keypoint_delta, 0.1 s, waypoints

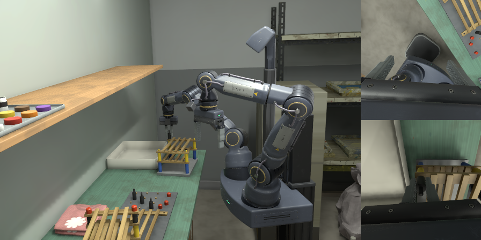R -97 618 2124, 0 100 0, 99 0 -13, 18. L 89 383 1212, 0 100 0, -62 0 79, 110. Base. Camera 793, -1 24 97, 100 4 0

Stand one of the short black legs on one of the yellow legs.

R501514500518501496482501501 L499500500502501501500500499
